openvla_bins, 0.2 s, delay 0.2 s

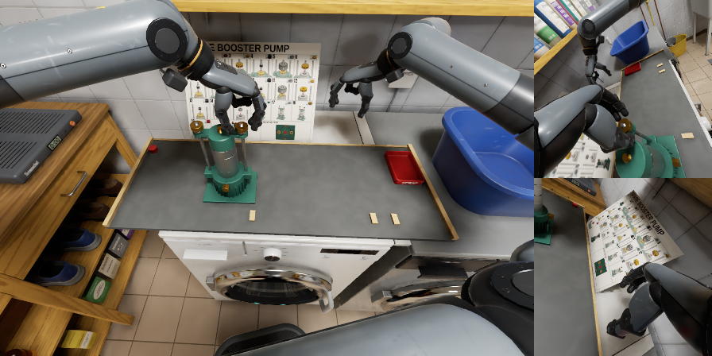R 228 -201 646, 1 62 78, -74 -53 43, 67, tips 16 5 124, 27 88 125, 6 89 125, -13 41 67. L -53 -112 482, 0 63 78, -93 29 -23, 34, tips 17 -21 124, 26 -71 125, 6 -72 125, -13 -40 67. Base. Head -12 52. Camera 546, 0 -62 -78

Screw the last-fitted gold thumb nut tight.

128 128 128 128 128 128 181 128 128 128 128 128 128 128 128 128 128 128 128 128 128 128 128 128 128 67 128 123 128 127 133 128 128 132 128 128 128 128 128 128 128 128 128
